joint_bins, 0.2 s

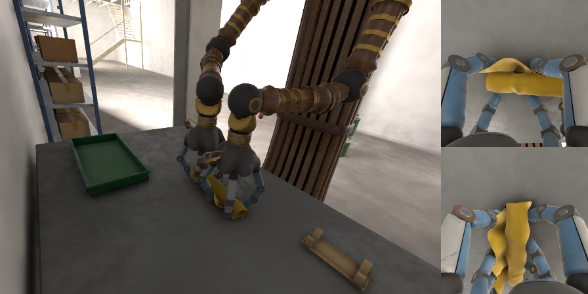R joints 22 34 -85 72 35 -78 -81, 592 5 836, 0 0 -100, -71 71 0, 63, tips 0 -41 178, 44 0 178, 0 42 178, -41 0 178. L joints -16 8 7 81 -1 -89 144, 594 149 836, 0 0 -100, 71 -71 0, 85, tips 0 52 179, 53 0 179, 0 -53 179, -53 0 179. Torso joints 628. Base. Camera 939 468 1199, -61 -68 -40, -77 63 11

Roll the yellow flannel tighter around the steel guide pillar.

132 129 128 139 128 119 130 82 128 128 128 128 128 128 128 128 128 128 128 128 128 127 128 139 128 118 128 111 128 128 128 128 128 128 128 128 128 128 128 128 128 128 128 128
